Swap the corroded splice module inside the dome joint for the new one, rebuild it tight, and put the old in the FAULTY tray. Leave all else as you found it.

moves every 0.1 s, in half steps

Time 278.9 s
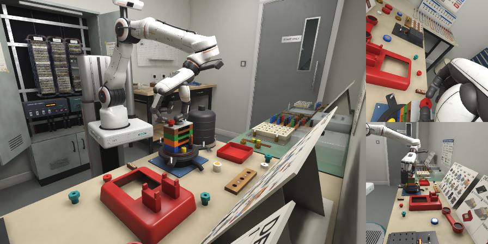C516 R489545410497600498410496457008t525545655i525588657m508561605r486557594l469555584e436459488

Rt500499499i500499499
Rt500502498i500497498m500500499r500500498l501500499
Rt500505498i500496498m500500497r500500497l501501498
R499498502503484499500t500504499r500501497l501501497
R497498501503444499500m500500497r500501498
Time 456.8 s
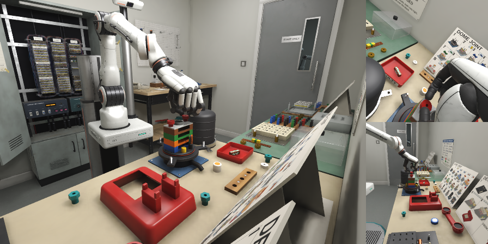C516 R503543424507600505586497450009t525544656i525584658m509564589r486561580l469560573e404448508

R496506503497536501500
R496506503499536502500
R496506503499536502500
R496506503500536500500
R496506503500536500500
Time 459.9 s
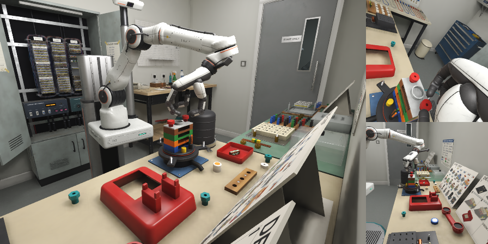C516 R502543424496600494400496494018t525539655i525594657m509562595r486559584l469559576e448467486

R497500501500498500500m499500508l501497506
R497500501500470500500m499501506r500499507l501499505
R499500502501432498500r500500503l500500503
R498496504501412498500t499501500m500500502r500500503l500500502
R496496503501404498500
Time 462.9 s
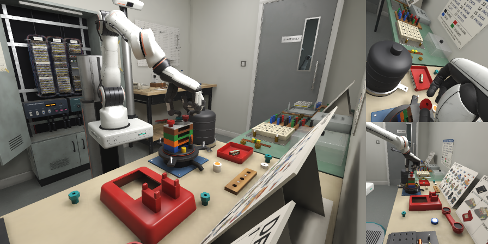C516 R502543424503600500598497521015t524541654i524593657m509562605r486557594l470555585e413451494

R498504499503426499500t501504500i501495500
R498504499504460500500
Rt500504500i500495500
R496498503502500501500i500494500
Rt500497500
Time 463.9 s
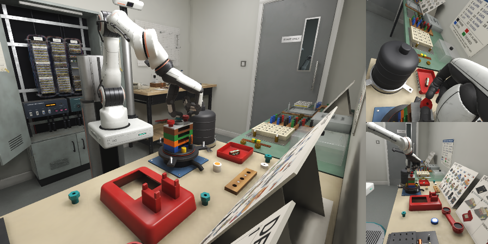C516 R503544424502600502598497522008t524545654i525586656m509562601r486557590l470556581e414452493

R495498502498572499500t503519492i504481491m500500496r500500496l501501496
R496498503497566501500m500500496r500500496
R495498504496558500500m500500496r500501496l500501497
R495500504496546500500m500500496r500501496l500500497
R497500505497540501500m500500496r499501496l500501497
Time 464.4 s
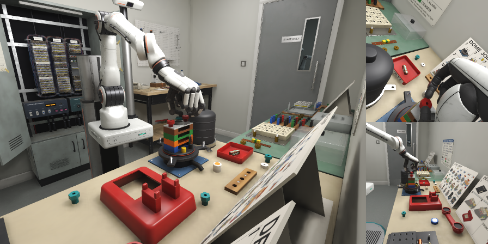C516 R502544424503600499594497465007t524545654i528586657m509562594r486558584l470557576e405449507

R497502505500540500500m500501496r499501497l500501497
R497502505500540500500
R497502505499538502500m500502498r500502498l500501498
R497502505499538502500
R497502505499536502500
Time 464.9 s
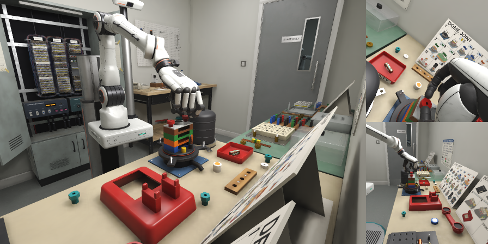C516 R502544424503600499575497434008t524546655i528586657m509564590r486559580l469559572e402448511

R499502506499536502500m500500499r499502499
R499502506499536502500
R500502504499538502500
R500502504499542502500
R500502504499550502500
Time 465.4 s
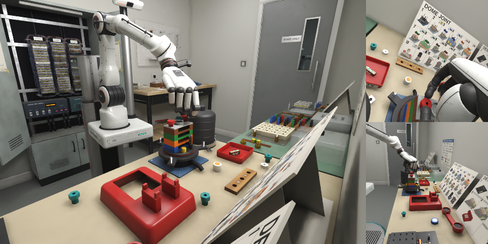C516 R502544424502600498547497412008t524546655i528586657m509564589r485561580l469559572e402448511

R500502504499556502500
R500502504499560502500
R501502503499572502500
R501502503501586503500
R501502503501592503500
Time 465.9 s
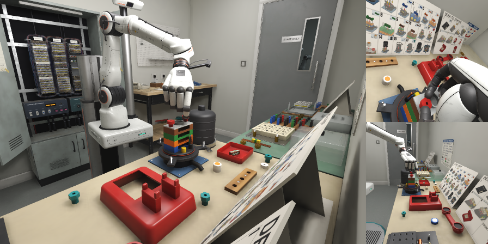C516 R502544424500600497485497401008t524546655i528586657m509564589r485561580l469559572e414450506

R502502501501596503500t504518491i501481489
R502500501500598504500
R502500501500598504500
R502500501501596503500
R501500498502596501500
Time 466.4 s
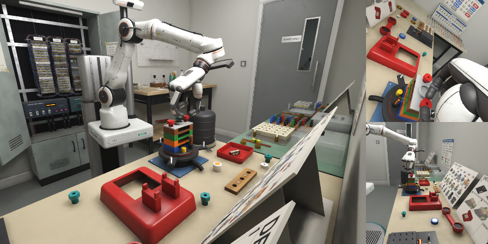C516 R502544425497600498413497451008t526545655i525586657m509564589r485561580l469559572e440460493

R501500498502590501500
R501500498499562502500
R501500498500524500500t502516493i503483491
Rt501506498i501493497
R500498500t500499500i500499500
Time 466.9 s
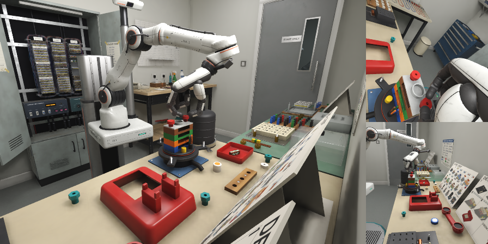C516 R502544425497600500400497494008t525546655i525587657m509564589r485561580l469559572e449468484

Rt500498500i500501500
Rt500497500i500502500
Rt500497500i500502499
R497498501t500495500i499504499m500500501r500500501l500500501
Rt500497500i500505499m500499507r500500504l500499502
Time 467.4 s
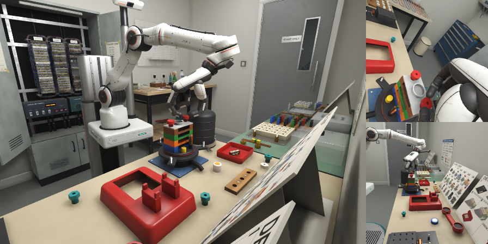C516 R503544425497600500400497493013t525542654i525590657m509564589r485561580l469559572e449468484

Rm500497510r500498505l501497508
R496498500t499500500i500501500m500498511r500497509l501498505
R494498499i500499500m500500509r500499506l502497505
Rm500501506r500501505l501498504
Rr500500503
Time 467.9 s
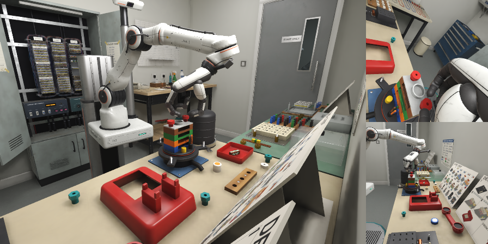C516 R502544425497600500400497493016t524540654i525593656m509562603r486559589l470555580e449468484

Rm500500502r500500503
Rr500499502l501500502
R497496501500486500500r500499502l501501502
R497496501500450500500
R496494503500418500500r500499501l500501501
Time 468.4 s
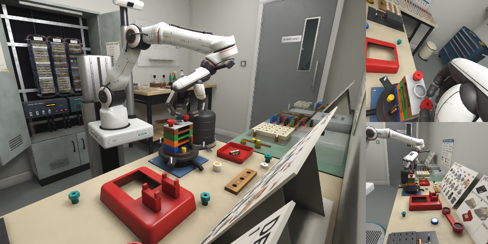C516 R502544424496600500403496477015t524540654i525593656m509562605r486558593l470555584e446465487

R496494503500406500500
R496496503501402498500
R496498503499404497500
R495496502499404497500
R496496503499406497500
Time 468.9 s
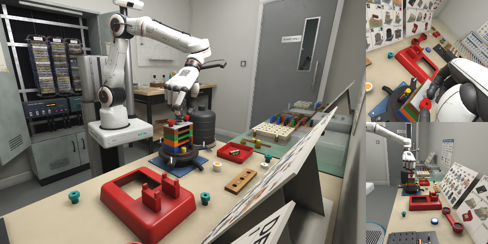C516 R502544424497600498458497409015t524540654i525593656m509562605r486557594l470555584e424452502

R497498501500406496500
R496498500500412496500
R496496500500426496500
R497496501500440496500
R497496501500444496500
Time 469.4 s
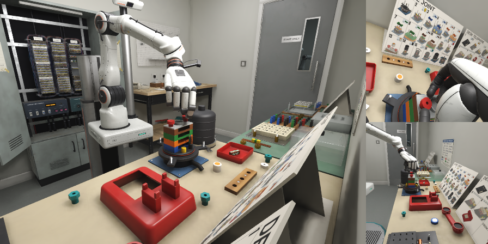C516 R502544425500600498531498405015t524540654i525593656m509562605r486557594l470555584e405448510

R496496500500448496500
R496496498499456497500
R498498499501462498500
R498498499501464498500
R496498498500464496500
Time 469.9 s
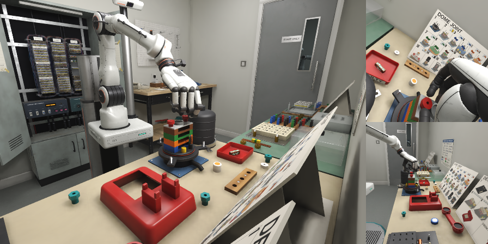C516 R502544425501600498567498426015t524540654i525593656m509562605r486557594l470555584e401448512

R496498498502462496500
R497496496501462498500
R499498497501462498500
R500498500501462498500
R500498500501460498500
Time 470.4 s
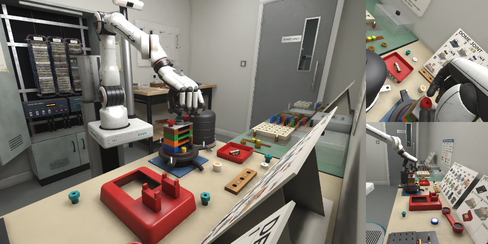C516 R502544424502600498589497455015t524540654i525593656m509562605r486557594l470555584e403448510

R498498499503460499500
R498498499504458497500
R498498499504448497500
R498498499503440499500
R500500500503434499500
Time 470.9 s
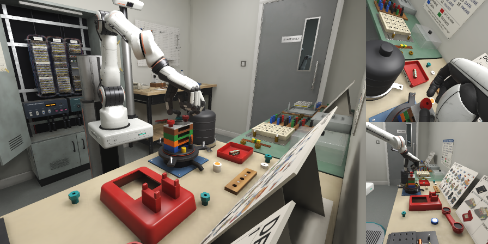C516 R502543424503600499600497494015t524540654i525593656m509562605r486557594l470555584e410450500

R500500500503426499500
R498502499503414499500
R498504499504430500500t500505500i500495500
R498504499504464500500
Ri500495500
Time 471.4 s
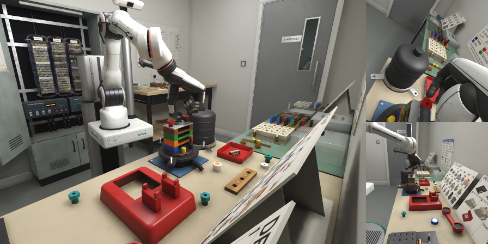C516 R502544424504600501583496556010t524544655i525590657m509562605r486557594l470555584e420455484

R496500503502502501500t500502500i500495500
Ri500499500
Rt500502500
R497500501499522502500t501501499i501496498
R497500501499560502500i501495498m500500498r500500498l500500498
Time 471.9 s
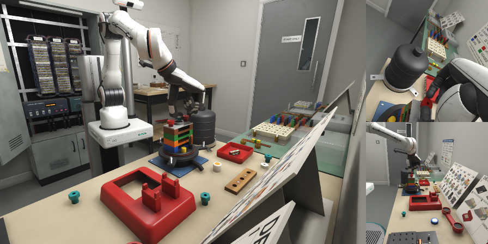C516 R502544424503600502587497550007t524546654i525588657m509562605r486557594l470555584e419455485

R496498503500582500500t501501499m500500497r500500497
R495498502498580499500t500502499i500495499m500500496r500500497l501501497
R496498500498572499500t500503499m500500497r500501497
R496498500496566500500i501494498m500500497l501501498
R496500500496556500500t500504498i501493497r500501498
